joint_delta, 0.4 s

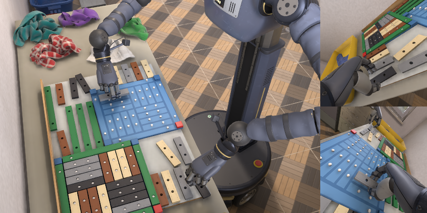R joints 26 40 -40 89 76 -62 -53, 493 -180 790, 1 2 -100, 28 96 2, 22, tips 14 28 124, 24 66 125, 6 66 125, -10 43 56, -22 42 51. L joints 32 70 -72 111 20 -36 61, 453 317 788, 2 -1 -100, -99 16 -2, 34, tips 15 -23 124, 24 -71 125, 6 -71 125, -10 -40 66, -22 -39 60. Torso joints 735. Base. Camera 909 758 1810, -38 -56 -74, -83 56 0

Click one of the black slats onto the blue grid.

R491500498501487515501485t502519494i498490497m500492497r500500500l500500500 L487489501487480506510501t500500500i500500500m500501500r500500500l501500500 B500500500
